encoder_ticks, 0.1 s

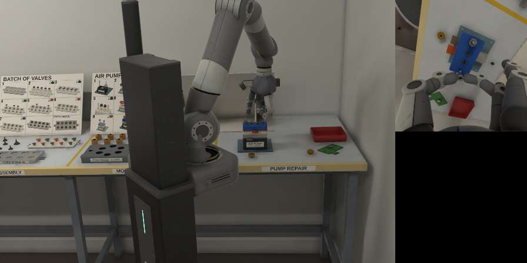R joints 22 17 50 114 -32 63 -52, 490 175 939, 1 3 -100, 35 94 3, 11, tips 0 -19 157, 30 98 175, 0 15 160, -30 99 175. Torso joints 662. Base. Camera -698 -1167 1521, 51 79 -33, 83 -56 -5
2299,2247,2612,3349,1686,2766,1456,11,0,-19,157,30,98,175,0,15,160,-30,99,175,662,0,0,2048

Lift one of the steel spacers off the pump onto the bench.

2302,2241,2614,3342,1689,2780,1445,0,0,-14,155,30,94,176,0,6,155,-30,99,175,662,0,0,2048
